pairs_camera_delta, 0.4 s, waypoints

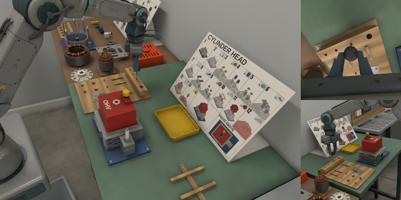R -63 -145 980, -5 75 66, 9 66 -74, 28. Base. Camera 1454, 5 -75 -66

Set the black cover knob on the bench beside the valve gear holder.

position x=+0 y=+8 z=+7 grip=-13 | base forward=+0 left=+0 turn_left=+0.0
